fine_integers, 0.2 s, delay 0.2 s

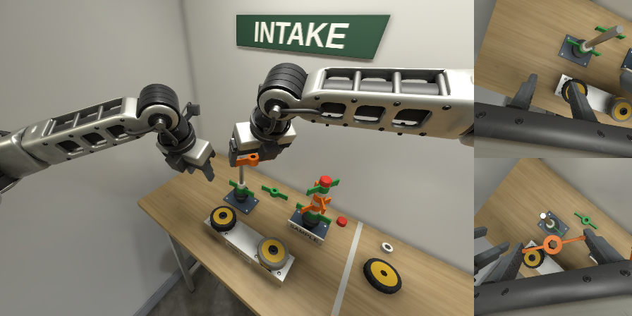R 479 96 1066, 39 25 -89, 55 -84 0, 94. L 436 220 1022, 34 -6 -94, -18 -98 0, 50. Base. Camera 123 26 1339, 76 24 -61, 30 -95 0
47866,9583,106610,-28060,-8370,-6842,9364,43624,22050,102182,30484,-2789,5459,4969,0,0,0

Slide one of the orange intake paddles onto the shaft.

49558,13122,106092,-27388,-9506,-6858,8370,43614,22054,102170,30473,-2790,5454,4969,-1,3,3
